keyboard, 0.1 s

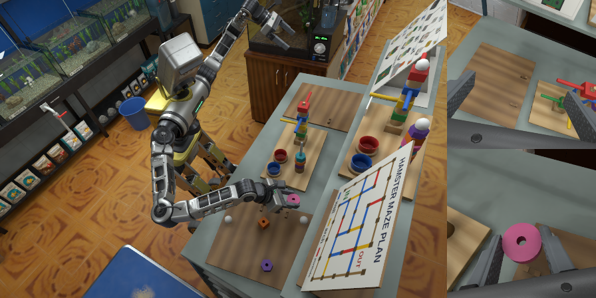R 113 884 492, 75 64 14, 19 -1 -98, 45. L 185 602 1093, 72 64 -27, -35 0 -94, 110. Base. Camera 1010, -12 75 65, 99 16 0

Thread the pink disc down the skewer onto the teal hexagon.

R> d5 r12 w18 q2 x10
